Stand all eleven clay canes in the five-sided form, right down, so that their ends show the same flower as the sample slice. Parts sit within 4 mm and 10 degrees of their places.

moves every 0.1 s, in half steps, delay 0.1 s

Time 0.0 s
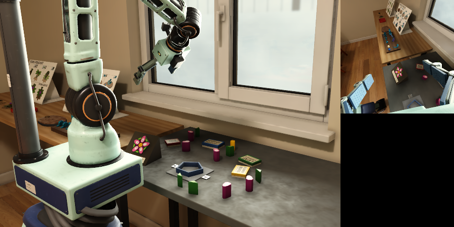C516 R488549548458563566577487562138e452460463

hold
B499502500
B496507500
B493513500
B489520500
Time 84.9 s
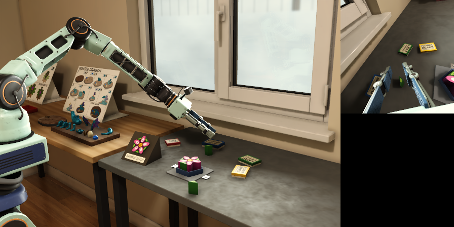C516 R536609576575564483478500402035e413511579

R467524507
R482516503
hold
R497502500499502502500
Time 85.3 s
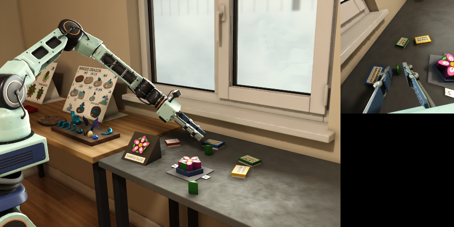C516 R527613578575564481476500403035e406513584

hold
R500500500500500500500
hold
hold
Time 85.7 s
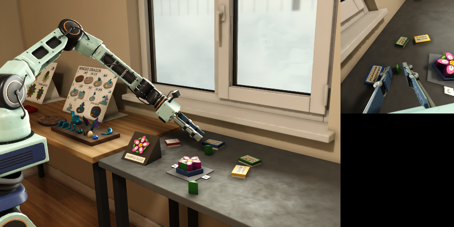C516 R527613578574564481475500403035e406513584

R507506498
R512512497
R522522495
R531526494500502500500
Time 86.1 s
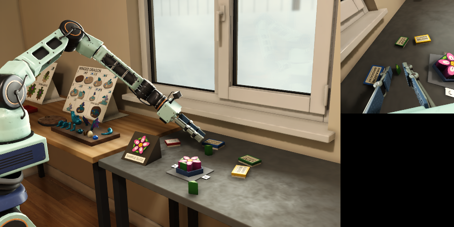C516 R528614578574564481475499403035e408514584

R531526494
R524522496
R514512496
R508506496
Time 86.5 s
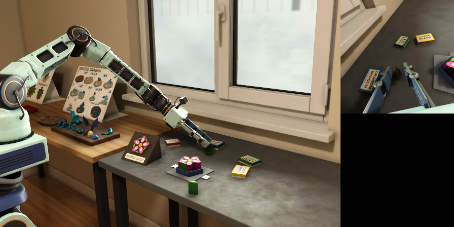C516 R534620577574564480474499403035e414519583

R504502498
hold
hold
R500500500500500500465
hold
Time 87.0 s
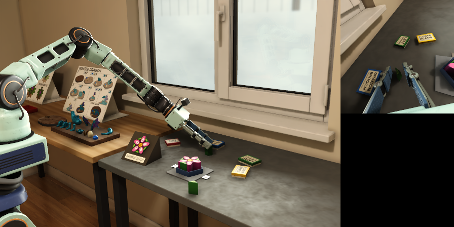C516 R535621576574564480474499403035e415520583

hold
hold
hold
hold
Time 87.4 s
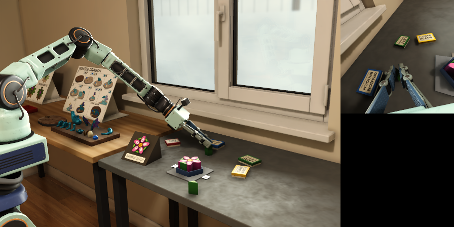C516 R535621576574564480474499403013e415520583

hold
hold
hold
hold
R500482500
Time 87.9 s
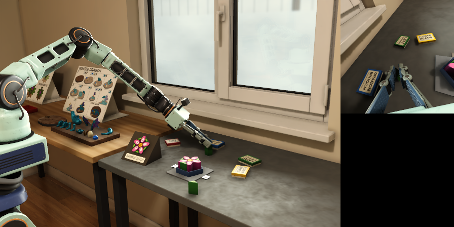C516 R535621576574564480474499403012e415520583

R497462498
R488438483500498500500
R477426464500496503500
R462440442500494503500
